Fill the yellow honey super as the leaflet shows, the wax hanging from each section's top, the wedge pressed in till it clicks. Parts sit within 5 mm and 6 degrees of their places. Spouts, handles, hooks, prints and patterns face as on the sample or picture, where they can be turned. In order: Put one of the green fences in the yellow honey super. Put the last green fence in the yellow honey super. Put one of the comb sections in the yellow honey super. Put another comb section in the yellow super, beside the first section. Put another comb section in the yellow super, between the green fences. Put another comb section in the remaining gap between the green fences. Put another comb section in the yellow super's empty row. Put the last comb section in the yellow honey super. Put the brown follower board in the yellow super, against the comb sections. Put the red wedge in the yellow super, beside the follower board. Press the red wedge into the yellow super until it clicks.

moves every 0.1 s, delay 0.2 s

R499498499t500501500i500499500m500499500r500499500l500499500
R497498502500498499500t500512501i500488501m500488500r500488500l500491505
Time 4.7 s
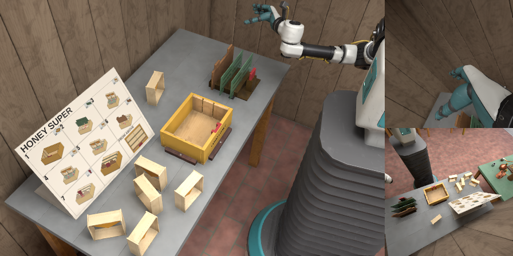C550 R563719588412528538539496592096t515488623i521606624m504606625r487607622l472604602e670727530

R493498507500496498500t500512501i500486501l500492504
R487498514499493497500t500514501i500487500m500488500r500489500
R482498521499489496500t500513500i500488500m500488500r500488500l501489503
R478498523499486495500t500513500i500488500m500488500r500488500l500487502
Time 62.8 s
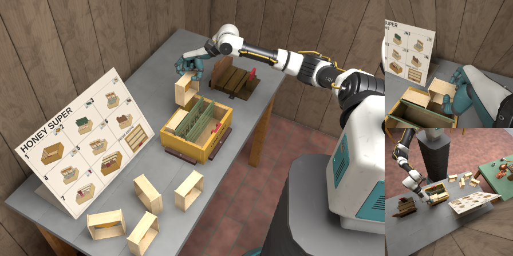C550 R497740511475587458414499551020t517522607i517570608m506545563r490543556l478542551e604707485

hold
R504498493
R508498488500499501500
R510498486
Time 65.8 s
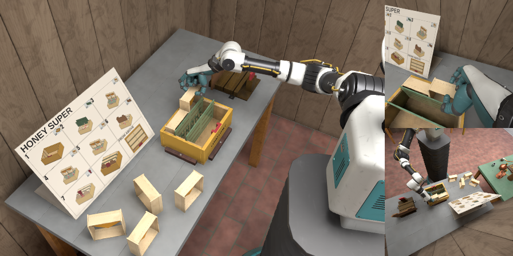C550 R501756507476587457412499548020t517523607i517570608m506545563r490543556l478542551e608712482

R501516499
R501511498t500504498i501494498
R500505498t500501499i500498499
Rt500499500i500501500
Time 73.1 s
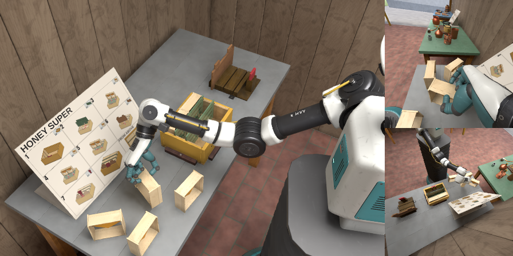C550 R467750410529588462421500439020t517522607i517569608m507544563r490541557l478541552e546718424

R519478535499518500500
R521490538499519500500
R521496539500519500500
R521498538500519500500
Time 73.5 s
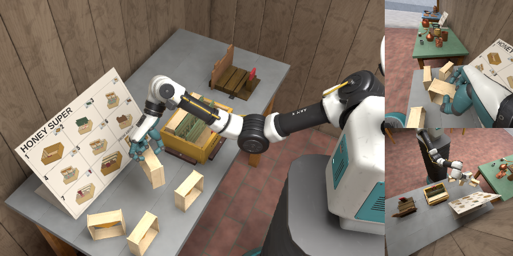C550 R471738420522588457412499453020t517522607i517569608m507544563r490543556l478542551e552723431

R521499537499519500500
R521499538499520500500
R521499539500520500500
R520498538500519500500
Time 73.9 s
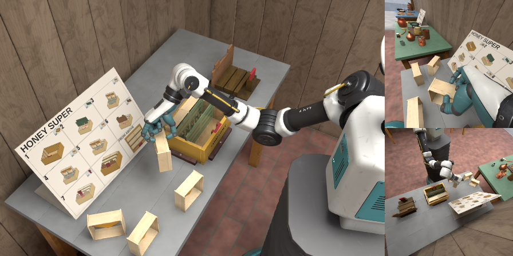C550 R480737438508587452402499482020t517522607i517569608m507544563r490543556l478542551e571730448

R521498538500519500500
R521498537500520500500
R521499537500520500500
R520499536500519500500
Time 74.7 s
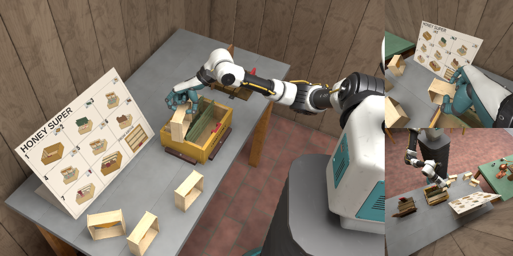C550 R494737469482587454407499535020t517522607i517569608m507544563r490543556l478542551e604721475

R508506513500507500500
R503507506500503500500
R501504502
hold
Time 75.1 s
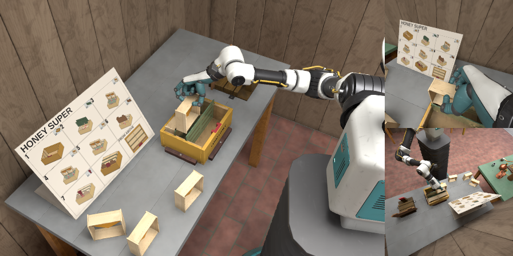C550 R498738477475587457412498548020t517522607i517569608m507544563r490543556l478542551e611716479

hold
hold
hold
hold
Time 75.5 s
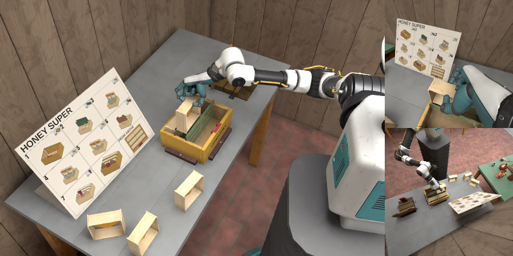C550 R499740478475587457413498549020t517522607i517569608m507544563r490543556l478542551e612716479

hold
hold
hold
R499499498
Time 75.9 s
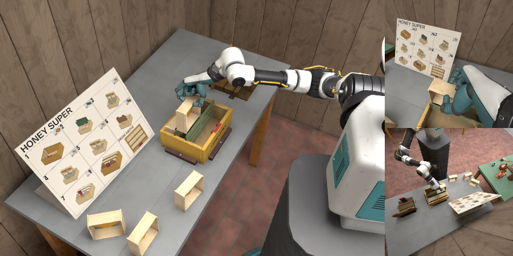C550 R499740478475587457413498549020t517522607i517569608m507544563r490543556l478542551e612716479

hold
R499499499
hold
R500499499
hold
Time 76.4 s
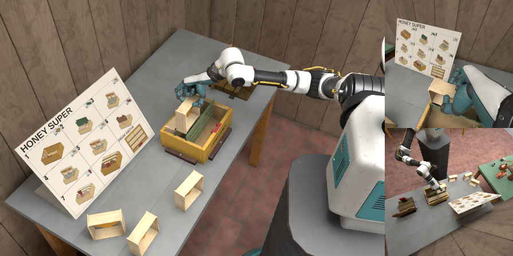C550 R498740478475587457413498549020t517522607i517569608m507544563r490543556l478542551e611717479

R500501499
R501504501501501501500
R501506501
R501508500
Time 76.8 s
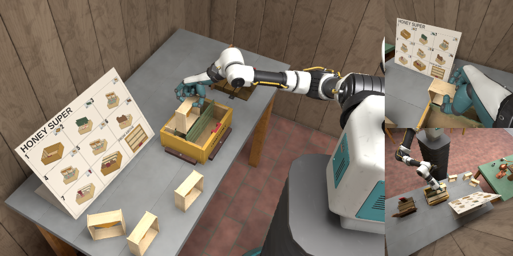C550 R498740478475587457413498549020t517522607i517569608m507544563r490543556l478542551e611717479

R500506499
hold
hold
hold
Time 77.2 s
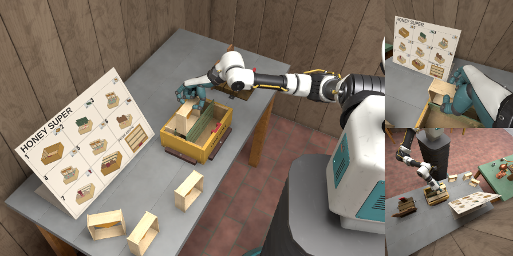C550 R499744478474587458413497549020t517522607i517569608m507544563r490543556l478542551e612718477

R500503499
R500508499
R500512499
R500512499
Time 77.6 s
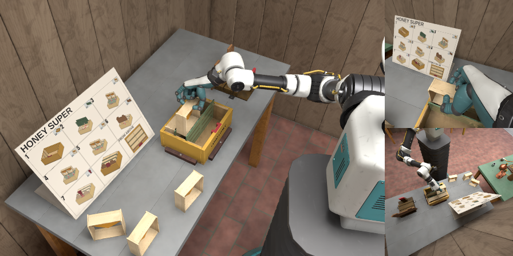C550 R499745478474587458413497549020t517522607i517569608m507544563r490543556l478542551e612719477

R500514498
R499517497
R499524496
R498528496
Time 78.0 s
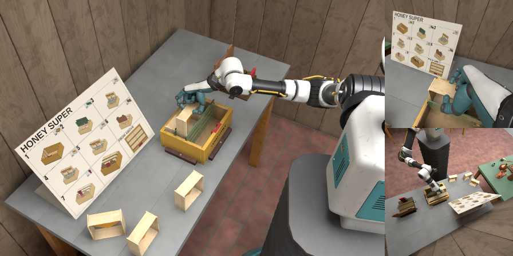C550 R499751478474587458413497549020t517522607i517569608m507544563r490543556l478542551e612722474

R499528497
R500523498
R500517499
R500512499t500505498i501494498
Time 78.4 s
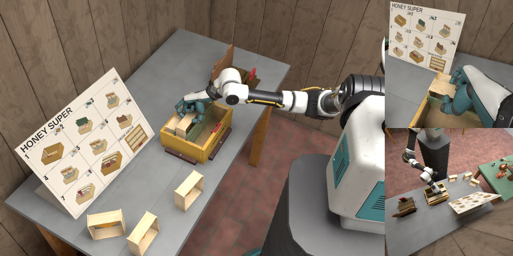C550 R498762477474587458413497549020t517522607i517569608m507544563r490543556l478542551e611729467

R500506499t500502499i500498499
Rt500499500i500501500
Rt500496501i500503500
Rt499494501i499505500
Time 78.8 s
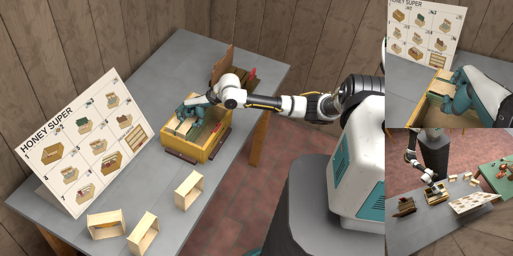C550 R498766477473587458413497549020t517522607i517570609m507544563r490543556l478542551e610731464

Rt499495500
hold
Rt499498500
Rt499498500
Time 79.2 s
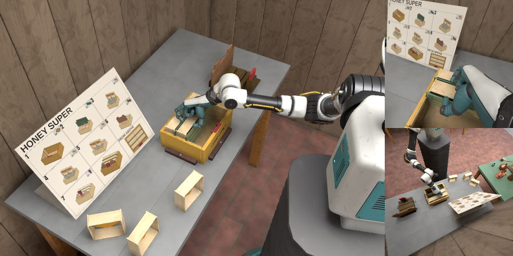C550 R498766477474587458413497549027t517517607i516574609m507544563r490543556l478542551e610731464

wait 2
R500493498500501500500
R499488497500503500500t499497500i500503499m500499503r500499502l500499501
R498489494500506500500t499500500m500499506r500497503l501498504
R497494490500510500500t500501499m500499507r500498506l500499503
R496498486500514500500m500500506r500499504l501498505
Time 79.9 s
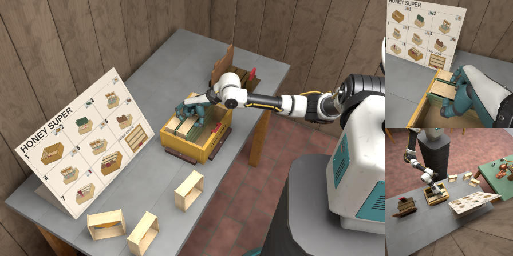C550 R498764477473587459414498551030t516515607i516575608m507544563r490543556l478542551e610731464

R494498484500517500500t501501500m500500505l500500503
R494499484500518499500i500499500r500500502l500500503
R494498484500519499500m500500502r500500502l500500502
R494499485500519500500r500500502
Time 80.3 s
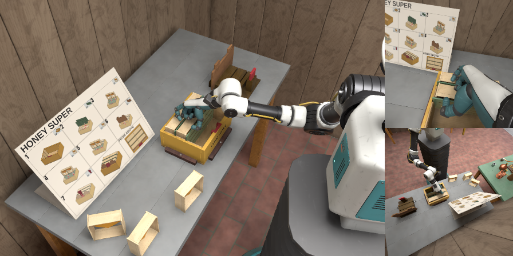C550 R496763473466587464424498565029t516517607i516578608m507543572r490540562l478540556e609737455

R494499485500518500500r500500502
R494499485500517500500r500500502l501500501
R495498486501515499500r500500502
R496499489501512499500
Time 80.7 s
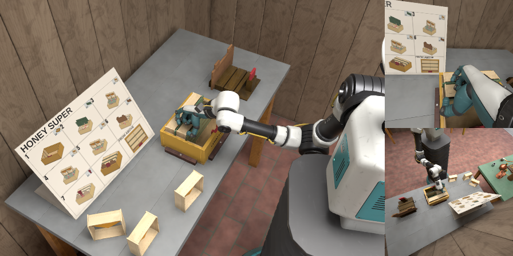C550 R493763467458587474446499584029t516517607i516577608m507543574r490540564l478540558e601745434

R497499492500509500500l500499501
hold
R500499498
hold
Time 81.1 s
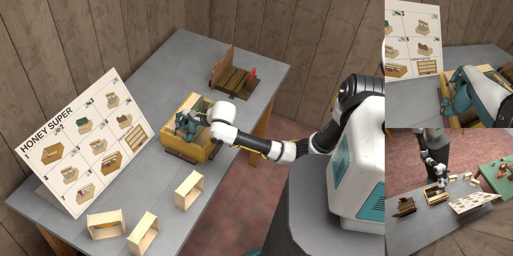C550 R492763463455587481459499591029t516517607i516577608m507543574r490540566l479539559e597747425

hold
hold
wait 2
B499501504
B498505515
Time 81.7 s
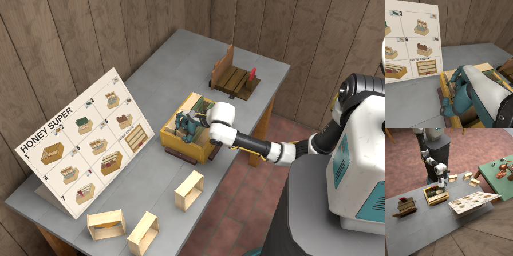C550 R492763463455587481460499591029t516517607i516577608m507543574r490540566l479539560e596747425

B495511531
B492516546
B490519558
B488522566
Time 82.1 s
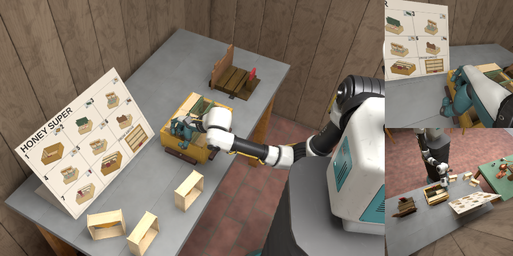C550 R487764453456587478454499589029t516517607i516577608m507543574r490540566l479539560e595747422

B487523570
B488523570
B489521565
B490518556
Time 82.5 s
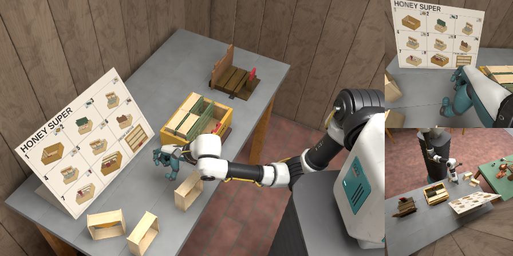C550 R476763418461587470438499578029t516517607i516577608m507543574r490540566l479539560e588747409

B492514543
B496509528
B498504513
hold
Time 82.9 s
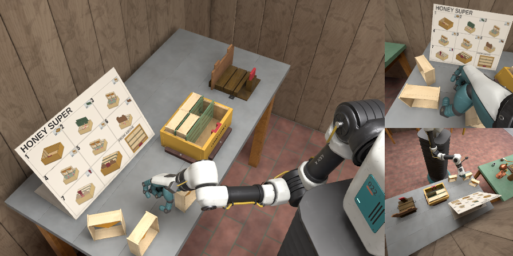C550 R473763390466587465426499568029t516517607i516577608m507543574r490540566l479539560e585747398

hold
hold
hold
hold
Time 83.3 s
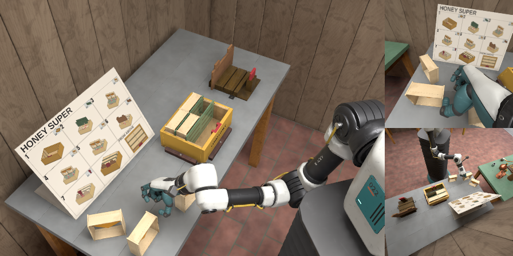C550 R473764389467587464426499567029t516517607i516577608m507543574r490540566l479539560e585747397

R496498498500503500500
R489499498500505500500
R481499497500509500500
R475499495500512500500
